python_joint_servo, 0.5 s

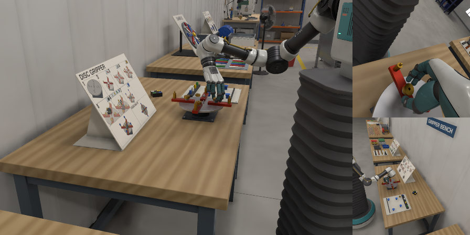R joints 17 40 92 79 -112 -87, 386 -358 910, 0 0 -100, -22 98 0, 30, tips 15 24 124, 24 69 125, 6 70 126, -10 40 66, -22 39 60. Torso joints 412. Base. Camera 680 933 1327, -8 -93 -36, -100 9 1
arm.servo_j([0.303, 0.694, 1.609, 1.381, -1.947, -1.526])
arm.gripper.move(0.030)
arm.move_thumb(0.015, 0.024, 0.124)
arm.move_index(0.024, 0.069, 0.125)
arm.move_middle(0.006, 0.070, 0.126)
arm.move_ring(-0.010, 0.040, 0.066)
arm.move_little(-0.022, 0.039, 0.060)
torso.move(0.412)
base.move(0.000, 0.000, 0.000)

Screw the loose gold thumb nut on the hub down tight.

arm.servo_j([0.296, 0.699, 1.613, 1.387, -1.936, -1.515])
arm.gripper.move(0.020)
arm.move_thumb(0.015, 0.026, 0.124)
arm.move_index(0.024, 0.062, 0.125)
arm.move_middle(0.006, 0.061, 0.125)
arm.move_little(-0.021, 0.039, 0.060)
